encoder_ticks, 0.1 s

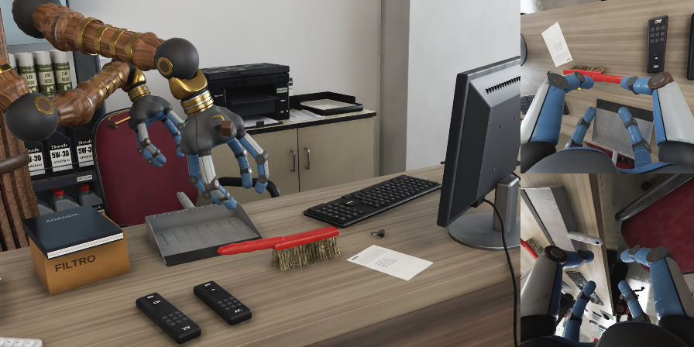R joints -2 35 -85 104 7 -111 -1, 453 193 153, 47 -9 -88, 5 100 -7, 74, tips 0 -46 179, 47 0 179, 0 47 179, -47 0 179. L joints -60 71 91 50 -88 -60 103, 809 -167 184, 32 14 -94, 3 -99 -14, 74, tips 0 46 179, 47 0 179, 0 -47 179, -47 0 179. Torso joints 470. Camera 1227 -1136 523, -34 90 -28, 94 34 -5
2025,2444,1080,3232,2123,790,2041,74,0,-46,179,47,0,179,0,47,179,-47,0,179,1360,2858,3084,2621,1047,1363,3221,74,0,46,179,47,0,179,0,-47,179,-47,0,179,470

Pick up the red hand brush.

2022,2447,1084,3238,2126,783,2041,74,0,-46,179,47,0,179,0,47,179,-47,0,179,1356,2862,3086,2630,1045,1361,3215,74,0,47,179,47,0,179,0,-46,179,-46,0,179,445
